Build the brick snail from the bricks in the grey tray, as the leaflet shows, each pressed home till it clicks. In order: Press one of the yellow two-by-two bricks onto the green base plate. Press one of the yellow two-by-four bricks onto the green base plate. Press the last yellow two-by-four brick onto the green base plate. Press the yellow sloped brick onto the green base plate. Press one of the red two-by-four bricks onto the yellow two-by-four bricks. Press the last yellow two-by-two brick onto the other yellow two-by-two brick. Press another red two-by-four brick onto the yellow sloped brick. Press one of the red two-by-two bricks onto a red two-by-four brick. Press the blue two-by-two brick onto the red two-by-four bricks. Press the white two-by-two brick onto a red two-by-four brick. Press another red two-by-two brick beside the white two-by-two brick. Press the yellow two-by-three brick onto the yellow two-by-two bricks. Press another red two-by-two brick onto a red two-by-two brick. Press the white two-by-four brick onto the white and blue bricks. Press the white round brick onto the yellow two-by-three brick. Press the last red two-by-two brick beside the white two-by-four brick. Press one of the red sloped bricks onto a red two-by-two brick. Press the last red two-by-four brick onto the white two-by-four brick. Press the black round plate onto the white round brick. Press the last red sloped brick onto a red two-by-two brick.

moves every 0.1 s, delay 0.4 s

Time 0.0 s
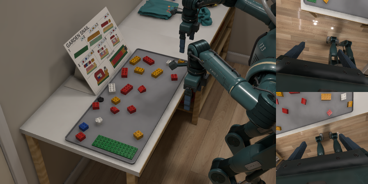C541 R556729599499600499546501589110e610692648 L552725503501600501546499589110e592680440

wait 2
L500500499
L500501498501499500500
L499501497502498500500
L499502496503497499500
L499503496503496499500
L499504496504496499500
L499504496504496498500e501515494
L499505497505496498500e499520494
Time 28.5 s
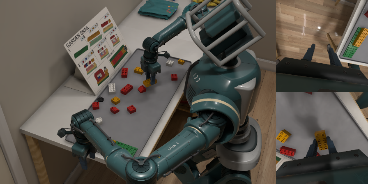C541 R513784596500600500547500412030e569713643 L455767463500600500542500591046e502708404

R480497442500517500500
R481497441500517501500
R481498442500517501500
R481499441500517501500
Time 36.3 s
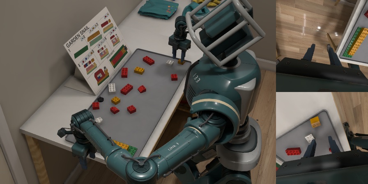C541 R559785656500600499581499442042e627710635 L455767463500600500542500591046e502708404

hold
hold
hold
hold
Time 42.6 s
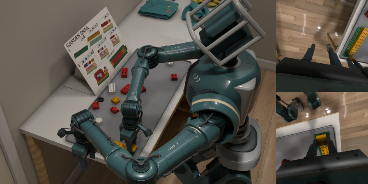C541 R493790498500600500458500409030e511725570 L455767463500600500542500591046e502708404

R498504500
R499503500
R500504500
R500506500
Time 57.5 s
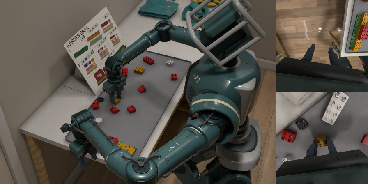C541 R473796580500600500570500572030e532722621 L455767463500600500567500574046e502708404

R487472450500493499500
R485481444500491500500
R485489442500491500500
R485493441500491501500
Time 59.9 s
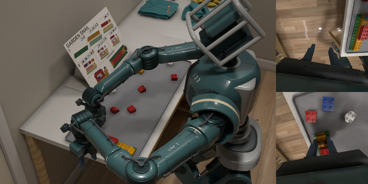C541 R455789516500600500542500591030e511721565 L455767463500600500567500574046e502708404

R499506501
R499509501
R499512501
R499513501
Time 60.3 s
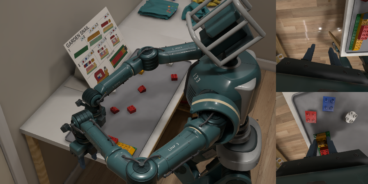C541 R455789516500600500542500591030e511722564 L455767463500600500567500574046e502708404

R499516501
hold
hold
R499510501
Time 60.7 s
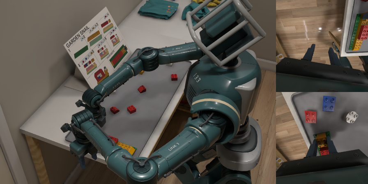C541 R455790516500600500542500591030e511722564 L455766463500600500567500574046e502708404

R499505501500501500507
R499503501
R499502501500500500511
hold
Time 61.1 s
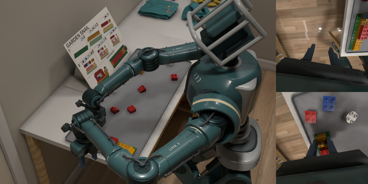C541 R455790516500600500542500591030e511722564 L455767463500600500567500574046e502708404

hold
R501499500
R501497500500500500505
R500485500
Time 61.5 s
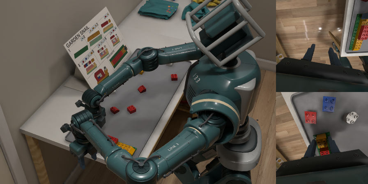C541 R455791516500600500542500591042e511723564 L455767463500600500567500574046e502708404

R501471504500501500500
R504465521500506500500
R509468540500511500500
R512477555500515500500
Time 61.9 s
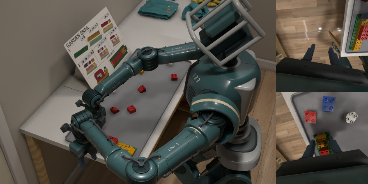C541 R455786516500600500542500591047e511721565 L455767463500600500567500574046e502708404

R514487560500517499500
R514495562500518499500
R515498562500517499500
R515500563500517499500
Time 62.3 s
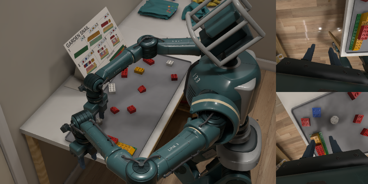C541 R459774534499600500557501582047e512714583 L455767463500600500567500574046e502708404

R514502562500517499500
R514504562500517500500
R514505562501517500500
R514506562501517499500
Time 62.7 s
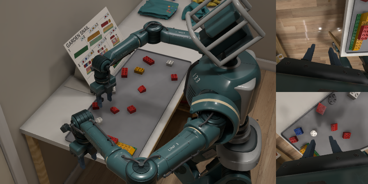C541 R464773557500600499574501568047e520712606 L455767463500600500567500574046e502708404

R514507560500517499500
R514509561500518500500e531501527
R514510561500517500500e529499523
R514510561500517500500
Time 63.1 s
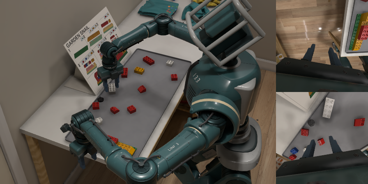C541 R471776586500600500590500544047e533713623 L455767463500600500567500574046e502708404

R514511561500517500500
R513514559500516500500
R512516555500515500500
R510517543501512500500
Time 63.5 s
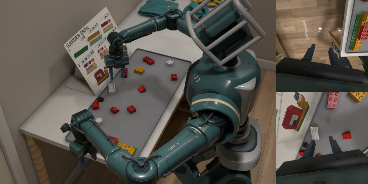C541 R476779609500600500597500523047e546713634 L455767463500600500567500574046e502708404

R507515529501508500500
R503510514
R501504504500501500500
hold
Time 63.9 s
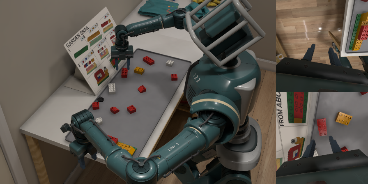C541 R481786632500600500600500502047e555716638 L455767463500600500567500574046e502708404

hold
hold
hold
R499508500500501500500
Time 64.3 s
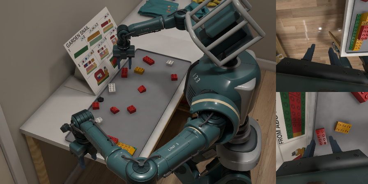C541 R482788635500600500600500498047e555717638 L455767463500600500567500574046e502708404

R499515501
R500517500500501500500
R500512500
R500507500
hold
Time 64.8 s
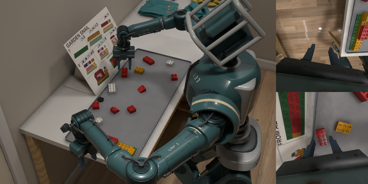C541 R482792636500600500600500497047e555718638 L455767463500600500567500574046e502708404

hold
R500499500500500500473
R500500500
hold
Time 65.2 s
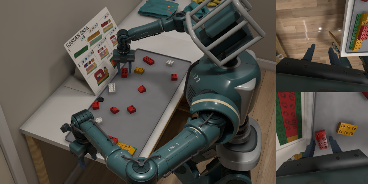C541 R482795636500600500600500497047e554720638 L455767463500600500567500574046e502708404

hold
hold
hold
hold
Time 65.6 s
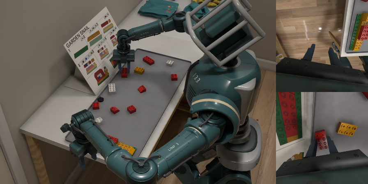C541 R482795635500600500600500497031e554720638 L455767463500600500567500574046e502708404

hold
R500489492500503500500
R501478482500508500500
R501474466501515500500
R502479451500520499500
R502483442500524499500e488490495
R502486441500525500500e485491493
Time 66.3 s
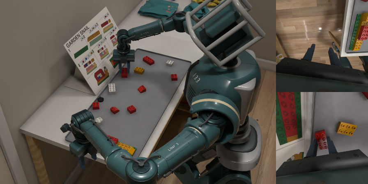C541 R482790632500600500600500491030e555718638 L455767463500600500567500574046e502708404

R502489441500525500500e483496491
R502492441500525500500
R502493441500526500500
R502493440500526500500
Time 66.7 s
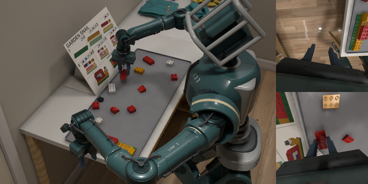C541 R483782609500600500592500460030e551714637 L455767463500600500567500574046e502708404

R502493441500526500500
R502494440500526500500
R502495440500526500500
R502497440500525500500e469500467
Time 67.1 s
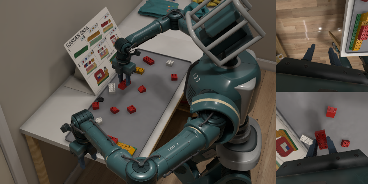C541 R484779584500600501571500429030e542714630 L455767463500600500567500574046e502708404

R501497441500525500500e470500464
R502498441500526500500e473500463
R502498440500526501500e474502458
R502499440500526501500e476502455
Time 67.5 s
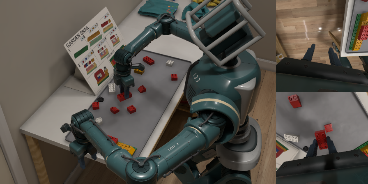C541 R485777558500600501540500408030e528714618 L455767463500600500567500574046e502708404

R502501440500526501500
R502502441499525501500
R502503440499525501500
R502506444500524500500
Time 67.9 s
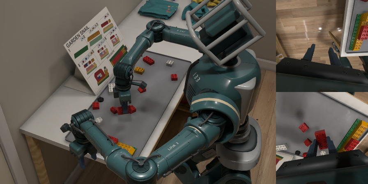C541 R485776536500600501508501400030e517715600 L455767463500600500567500574046e502708404

R501511458500518500500
R501514474499511501500
R500510489499505501500
R500504497
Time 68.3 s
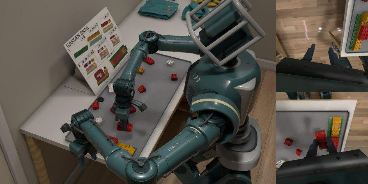C541 R486778508500600500468501405030e511717578 L455767463500600500567500574046e502708404

hold
hold
hold
hold
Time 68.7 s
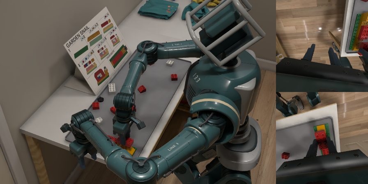C541 R487782501500600500458500409030e511719572 L455767463500600500567500574046e502708404

R497507501
R495514502500501500500
R495514502
R496509501
R498505501
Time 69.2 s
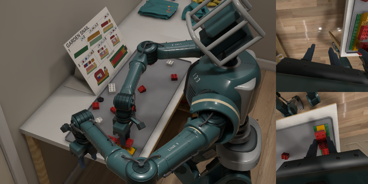C541 R486784501500600500458500409030e511720572 L455767463500600500567500574046e502708404

R499504501
R499503501
R499504501
R499505501
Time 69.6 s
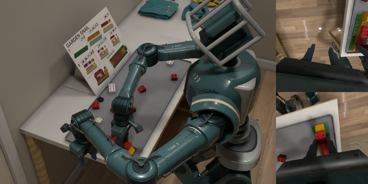C541 R485787502500600500457500410030e511722571 L455767463500600500567500574046e502708404

R499507501
R499509501
R499512501
R499515501
R499517501
hold
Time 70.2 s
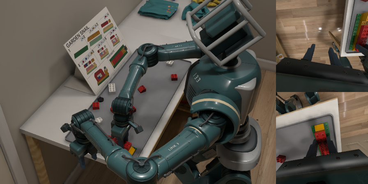C541 R485788502500600500457500410030e511723571 L455767463500600500567500574046e502708404

hold
R499510501
R499505501500500500507
R499503501
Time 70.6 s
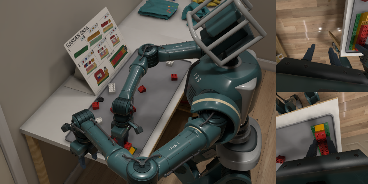C541 R485788502500600500457499410030e511723571 L455767463500600500567500574046e502708404

R499502501500500499511
hold
R500500499500500500500
hold
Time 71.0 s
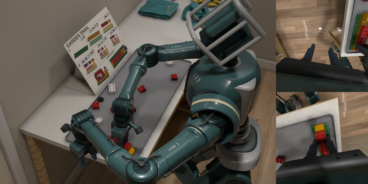C541 R484788502500600500457500410035e511723571 L455767463500600500567500574046e502708404

R500497500500500500505
R501485504500501500500
R502472511500502500500
R504472531500508500500
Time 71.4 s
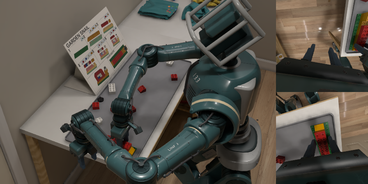C541 R484789502500600500457500410041e511723571 L455767463500600500567500574046e502708404

R506480552500513500500
R507491564500516500500
R508499567501517500500
R509505567501517499500
